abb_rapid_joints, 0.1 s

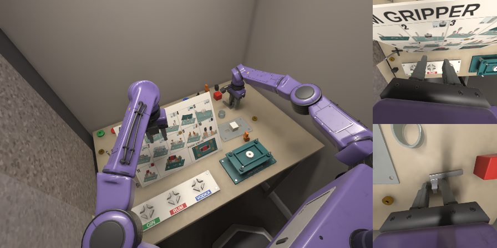R joints 93 30 56 33 92 91 -113, 660 -406 27, 0 0 -100, 99 -10 0, 32. L joints 104 24 91 68 -36 -125 -116, 590 121 232, 0 0 -100, -44 -90 0, 40. Torso joints 749. Base. Camera 208 233 747, 54 -35 -77, -60 -80 -7
T_ROB_R: MoveAbsJ [93.2,30.0,56.4,32.6,92.3,90.5,-112.9], vmax, fine, tool0;
T_ROB_R: g_MoveTo 32.1;
T_ROB_L: MoveAbsJ [104.1,23.5,90.9,68.0,-36.2,-125.3,-116.3], vmax, fine, tool0;
T_ROB_L: g_MoveTo 39.8;
Set_torso [749.3];
Set_base [0.0,0.0,0.0];

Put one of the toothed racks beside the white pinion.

T_ROB_R: MoveAbsJ [93.0,29.6,56.5,31.8,92.4,90.8,-113.4], vmax, fine, tool0;
T_ROB_R: g_MoveTo 0.1;
T_ROB_L: MoveAbsJ [104.1,23.5,90.9,67.9,-36.2,-125.3,-116.3], vmax, fine, tool0;
